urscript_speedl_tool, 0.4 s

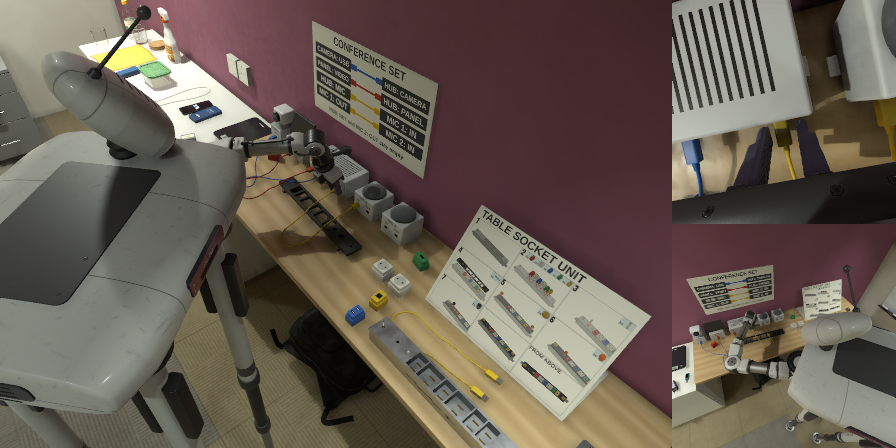R -3 967 1215, 27 94 20, 60 0 -80, 27. Base. Camera 1007, 0 68 73, 100 0 0

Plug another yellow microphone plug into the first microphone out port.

speedl(in_tool([-0.003, -0.001, -0.041, 0.00, 0.00, 0.00]), a=5)
rq_move(193)
set_base([0.000, 0.000, 0.000])
